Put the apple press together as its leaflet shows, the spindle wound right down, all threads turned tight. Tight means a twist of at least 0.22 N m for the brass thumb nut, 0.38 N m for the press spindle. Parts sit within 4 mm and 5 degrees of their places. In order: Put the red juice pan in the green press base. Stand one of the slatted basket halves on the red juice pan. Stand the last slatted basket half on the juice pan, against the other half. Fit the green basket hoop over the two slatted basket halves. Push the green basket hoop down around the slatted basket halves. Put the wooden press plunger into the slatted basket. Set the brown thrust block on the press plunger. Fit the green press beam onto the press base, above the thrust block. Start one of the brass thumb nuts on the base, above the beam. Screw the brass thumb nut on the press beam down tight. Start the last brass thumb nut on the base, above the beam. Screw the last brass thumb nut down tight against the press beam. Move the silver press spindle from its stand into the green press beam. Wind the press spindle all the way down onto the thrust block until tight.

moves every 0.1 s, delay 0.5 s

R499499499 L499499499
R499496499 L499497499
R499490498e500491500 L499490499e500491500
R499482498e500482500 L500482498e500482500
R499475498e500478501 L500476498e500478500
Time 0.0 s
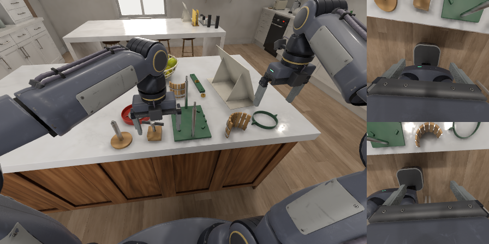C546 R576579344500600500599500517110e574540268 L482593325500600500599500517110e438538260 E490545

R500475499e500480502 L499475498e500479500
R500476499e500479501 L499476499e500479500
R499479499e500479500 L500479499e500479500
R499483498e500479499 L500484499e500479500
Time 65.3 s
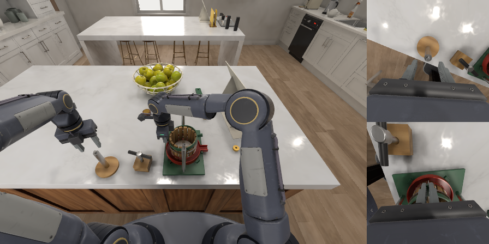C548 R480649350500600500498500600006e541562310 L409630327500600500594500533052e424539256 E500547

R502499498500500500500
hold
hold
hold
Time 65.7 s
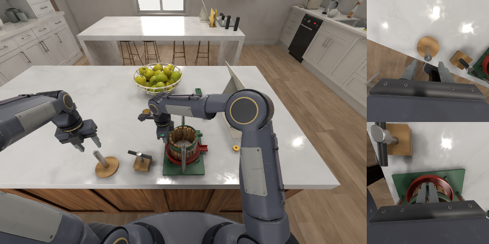C548 R480649350500600500498500600006e541562310 L409630327500600500594500533052e424539257 E500547

R501494499500500504500
R501489499500500507500
R501487499500500509500
R500486499500500509500
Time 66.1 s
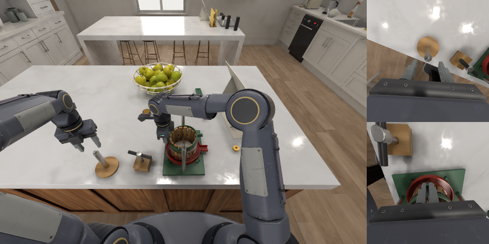C548 R480649349500600500498500600006e542562309 L409629327500600500594500533052e424539256 E500547

R499485499501500509500
R499485498501500508500
R501486499
R500486499
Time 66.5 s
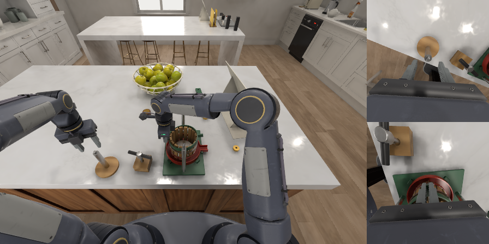C548 R480647349494600500498500600006e545561308 L409629326500600500594500533052e424539256 E500547

R501487499
R501485499
R502485498
R502488498
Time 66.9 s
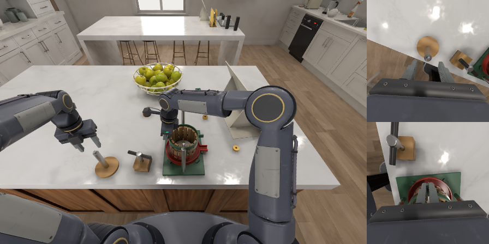C548 R480642349481598501498499600006e552558307 L409629326500600500594500533052e424539256 E500547

R501493499
hold
hold
hold
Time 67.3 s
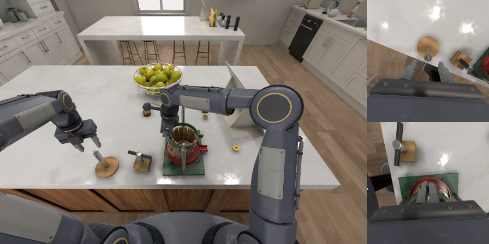C548 R480637349480598501498499600006e553557305 L409630326500600500594500533052e424539256 E500547

hold
hold
R503499498
hold
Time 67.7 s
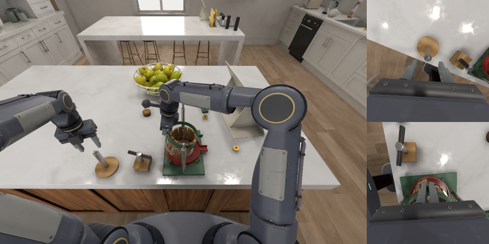C548 R480634350480598501498499600006e553556304 L409630326500600500594500533052e424539256 E500547

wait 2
R501500499499500497500
R501502499499500494500
R500504499500500492500
R500505499500500491500
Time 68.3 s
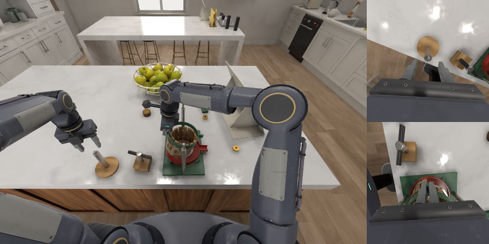C548 R480634349480598501498499600006e554556304 L409630326500600500594500533052e424539256 E500547

R501506498500500491500
R501507499500500491500
R501506498500500492500
R501505498500500494500
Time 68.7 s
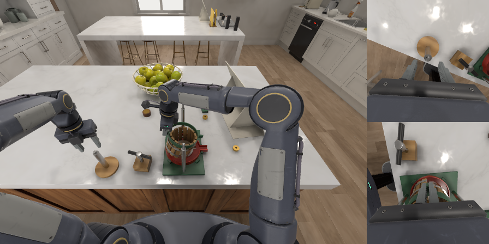C548 R480635349483599500498500600006e551557305 L409630326500600500594500533052e424539256 E500547

R502502499
hold
R501499499500500499500
hold
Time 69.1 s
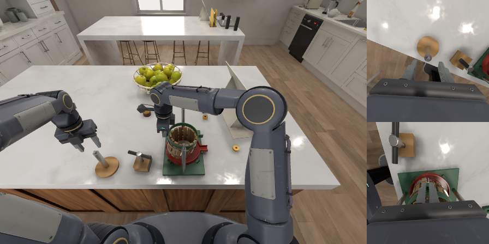C548 R480638349496600500498500600006e545558306 L409630326500600500594500533052e424539256 E500547

hold
R501500499500500499500
R501502499500500497500
R501503499500500496500
